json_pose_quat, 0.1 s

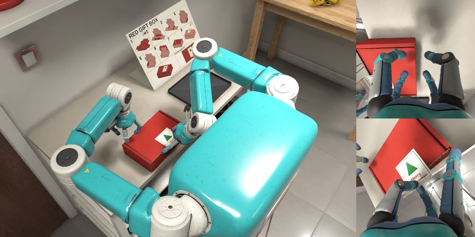R 310 -48 982, 56 3 -83, -83 -5 -56, 0, tips 0 -1 119, 82 0 119, 0 9 120, -81 0 120. L 469 62 996, 4 0 -100, 69 73 3, 53, tips 0 33 123, 33 0 123, 0 -33 123, -33 0 123. Base. Camera -148 447 1901, 43 -48 -76, -76 -65 -2
{"right": {"position": [0.310, -0.048, 0.982], "rotation": [0.212, -0.695, 0.657, -0.203], "gripper": 0.000, "thumb": [0.000, -0.001, 0.119], "index": [0.082, 0.000, 0.119], "middle": [0.000, 0.009, 0.120], "ring": [-0.081, 0.000, 0.120]}, "left": {"position": [0.469, 0.062, 0.996], "rotation": [0.017, 0.369, 0.929, 0.009], "gripper": 0.053, "thumb": [0.000, 0.033, 0.123], "index": [0.033, 0.000, 0.123], "middle": [0.000, -0.033, 0.123], "ring": [-0.033, 0.000, 0.123]}, "base": [0.000, 0.000, 0.000]}

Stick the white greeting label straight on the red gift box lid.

{"right": {"position": [0.310, -0.048, 0.985], "rotation": [0.213, -0.694, 0.656, -0.204], "thumb": [0.000, 0.004, 0.116], "index": [0.085, 0.000, 0.118], "middle": [0.000, 0.002, 0.116], "ring": [-0.079, 0.000, 0.121]}, "left": {"gripper": 0.052, "ring": [-0.032, 0.000, 0.123]}}
